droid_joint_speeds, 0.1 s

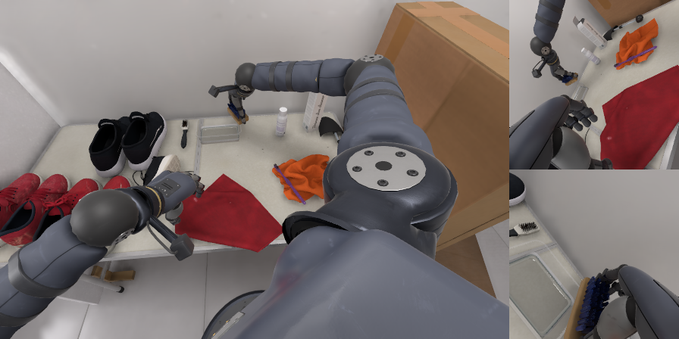R joints 70 71 -85 82 52 -51 53, 583 -532 106, -2 -6 -100, 89 -45 1, 95, tips 15 -8 124, 21 101 125, 4 102 125, -12 96 122, -28 96 106. L joints 62 11 -77 118 44 -73 19, 371 -138 180, 20 -3 -98, -20 98 -8, 59, tips 15 -10 124, 21 -84 125, 4 -84 126, -12 -83 121, -28 -85 109. Torso joints 626. Camera 98 -57 630, 39 -46 -80, -76 -65 0

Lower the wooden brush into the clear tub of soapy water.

[-0.03, -0.01, -0.02, -0.07, 0.27, 0.39, -0.78, 0.17, 0.000, 0.000, 0.000, 0.000, 0.000, 0.000, 0.000, 0.000, 0.000, 0.000, 0.000, 0.000, 0.000, 0.000, 0.000, -0.03, -0.13, -0.25, -0.12, 0.07, 0.36, -0.44, 0.50, 0.000, 0.000, 0.000, 0.000, 0.010, 0.000, 0.000, 0.000, 0.000, 0.000, 0.009, 0.000, 0.001, 0.016, 0.005, 0.006]
